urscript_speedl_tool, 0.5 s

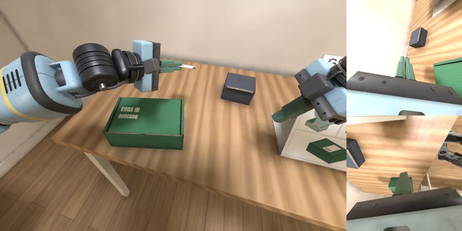R 252 258 233, -34 93 17, 0 18 -98, 0. L 9 212 384, 78 28 57, -10 94 -32, 0. Base. Head 1 47. Camera 1297, 0 74 68, 100 0 0

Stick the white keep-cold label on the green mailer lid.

speedl(in_tool([0.000, 0.000, 0.000, 0.00, 0.00, 0.00]), a=5) # right
rq_move(255) # right
speedl(in_tool([0.000, 0.000, 0.000, 0.00, 0.00, 0.00]), a=5) # left
rq_move(255) # left
set_base([-0.082, -0.153, 0.323])
set_head([0.00, 0.00])
